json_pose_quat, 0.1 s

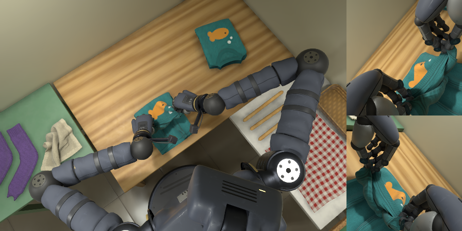R 408 -100 908, -3 3 -100, 83 56 -1, 0, tips 15 52 119, 18 62 125, 3 57 124, -13 54 122, -28 56 109. L 401 42 901, -1 -4 -100, -95 31 0, 0, tips 18 -49 120, 28 -58 126, 5 -55 125, -12 -51 122, -28 -53 109. Base. Camera 145 68 1990, 23 -12 -96, -43 -90 0
{"right": {"position": [0.408, -0.100, 0.908], "rotation": [0.021, -0.469, -0.883, -0.007], "gripper": 0.000, "thumb": [0.015, 0.052, 0.119], "index": [0.018, 0.062, 0.125], "middle": [0.003, 0.057, 0.124], "ring": [-0.013, 0.054, 0.122], "little": [-0.028, 0.056, 0.109]}, "left": {"position": [0.401, 0.042, 0.901], "rotation": [0.016, 0.587, -0.809, 0.012], "gripper": 0.000, "thumb": [0.018, -0.049, 0.120], "index": [0.028, -0.058, 0.126], "middle": [0.005, -0.055, 0.125], "ring": [-0.012, -0.051, 0.122], "little": [-0.028, -0.053, 0.109]}, "base": [0.000, 0.000, 0.000]}

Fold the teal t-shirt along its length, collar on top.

{"right": {"position": [0.391, -0.102, 0.891], "rotation": [0.030, -0.469, -0.883, -0.002], "thumb": [0.020, 0.071, 0.107], "index": [0.020, 0.041, 0.117], "middle": [0.004, 0.049, 0.120], "ring": [-0.013, 0.055, 0.122]}, "left": {"position": [0.387, 0.039, 0.885], "rotation": [0.028, 0.587, -0.809, 0.009], "thumb": [0.020, -0.072, 0.107], "index": [0.020, -0.038, 0.116], "middle": [0.005, -0.047, 0.120]}}
